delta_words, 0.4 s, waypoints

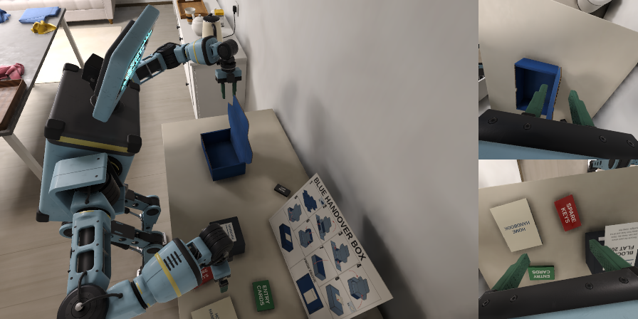R -45 870 300, -1 100 0, -35 0 94, 110. L -29 751 1067, 2 98 -18, 95 3 30, 40. Base. Camera 997, 2 75 66, 100 -3 0

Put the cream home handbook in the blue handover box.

R right 1 down 23 near 86 tipnear 1 cw 3 tipleft 3 L left 1 down 1 B499500500
